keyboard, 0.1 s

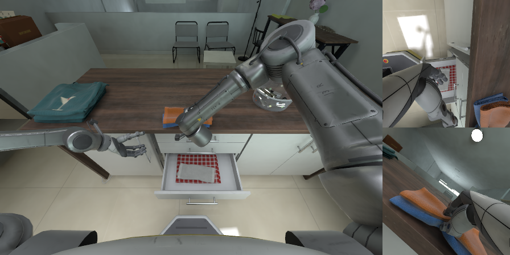R -19 498 492, -9 85 53, -15 -53 83, 8, tips 17 39 135, 25 63 137, 5 64 136, -11 56 131. L -237 504 357, 82 23 51, 20 -97 12, 89, tips 10 2 134, 25 -103 135, 6 -103 135, -12 -104 132. Base. Head 0 49. Camera 1379, 0 75 66, 100 0 0

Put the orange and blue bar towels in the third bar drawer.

R> s5 x8 L> d2 f2 w1 z9 thumb -1 1 0 index 0 -1 0 middle 0 -1 0 ring 0 -1 0
